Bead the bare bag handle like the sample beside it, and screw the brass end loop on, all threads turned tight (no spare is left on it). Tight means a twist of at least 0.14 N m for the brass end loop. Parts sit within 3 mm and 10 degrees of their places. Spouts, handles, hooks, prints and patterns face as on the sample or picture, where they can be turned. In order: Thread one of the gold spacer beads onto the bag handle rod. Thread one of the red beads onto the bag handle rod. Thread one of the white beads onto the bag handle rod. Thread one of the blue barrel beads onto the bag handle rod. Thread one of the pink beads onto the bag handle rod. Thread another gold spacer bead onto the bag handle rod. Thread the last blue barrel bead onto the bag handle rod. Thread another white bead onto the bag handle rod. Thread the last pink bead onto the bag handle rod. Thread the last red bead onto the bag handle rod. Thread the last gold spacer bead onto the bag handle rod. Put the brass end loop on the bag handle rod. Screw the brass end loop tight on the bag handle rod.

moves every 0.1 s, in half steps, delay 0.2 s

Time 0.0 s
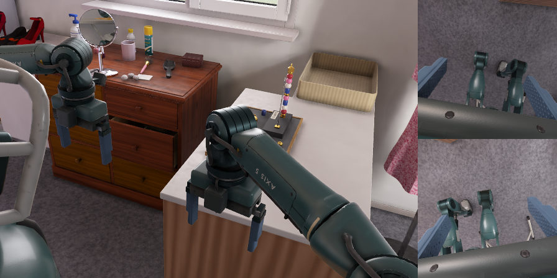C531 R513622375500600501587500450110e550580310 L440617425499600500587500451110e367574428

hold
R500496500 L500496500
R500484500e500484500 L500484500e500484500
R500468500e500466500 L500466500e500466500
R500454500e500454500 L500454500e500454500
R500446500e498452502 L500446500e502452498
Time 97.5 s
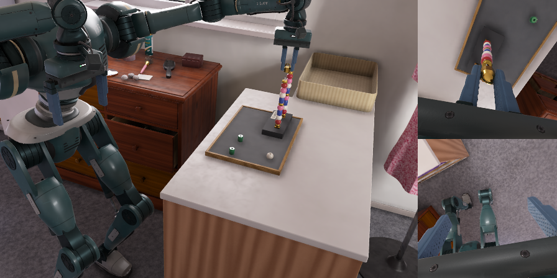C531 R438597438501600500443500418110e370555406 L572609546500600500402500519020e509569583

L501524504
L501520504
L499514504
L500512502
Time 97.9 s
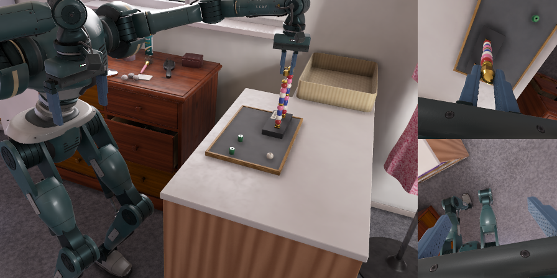C531 R438597438501600500443500418110e370555406 L572613547500600500402500519020e509571585

L500510500
L500510500
L500508500
L500508500
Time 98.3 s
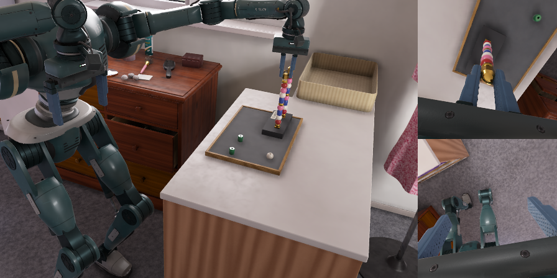C531 R438597438501600500443500418110e370555406 L572615547500600500402500519020e509572586

Le498494502
hold
hold
hold
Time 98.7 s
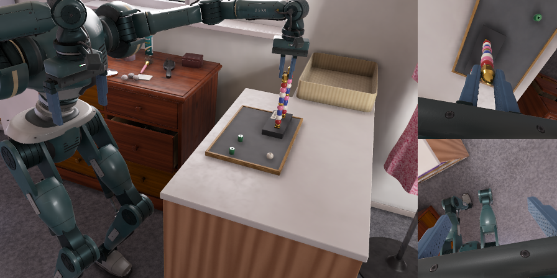C531 R438597438501600500443500418110e370555406 L572616547500600500402500519020e509572586

L502504500500544498500
L500504500500590498500
L500504500500612498500
L502504500498614498500
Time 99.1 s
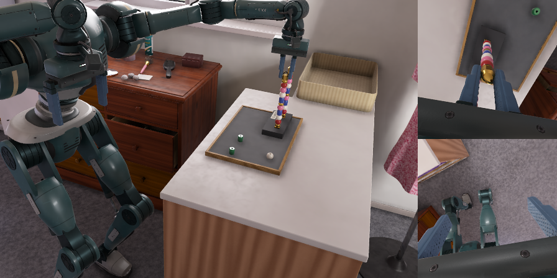C531 R438597438501600500443500418110e370555406 L572616547499600500412499547020e509572586

L502504500498614498500
L502504500498614498500
L502504500498614498500
L502504500498614498500
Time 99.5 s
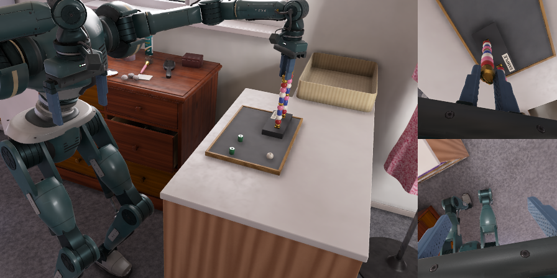C531 R438597438501600500443500418110e370555406 L572616548499600501464499593020e509572586

L502504500498614498500
L502504498498614498500
L502504500498614500500e497498504
L502504500498614500500
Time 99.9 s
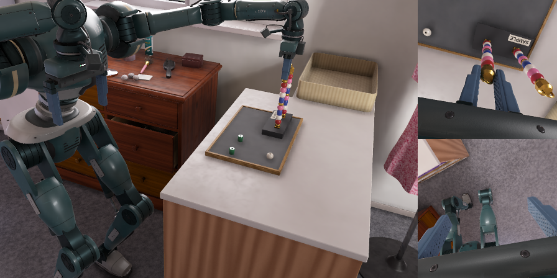C531 R438597438501600500443500418110e370555406 L572616548500600501553499585020e509573587

L502502500498614500500
L500502500498614500500
L500502498500614500500
L500502498500612500500
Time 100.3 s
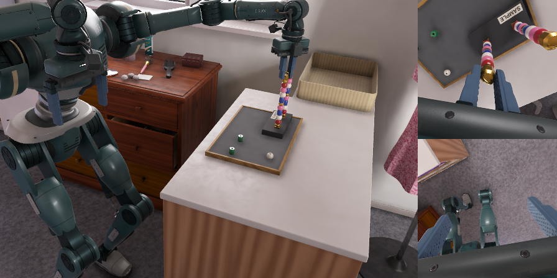C531 R438597438501600500443500418110e370555406 L572616548500600500598500519020e509573587

L502502500500612500500
L502502500498612500500
L500502500498612500500
L500502498500612498500
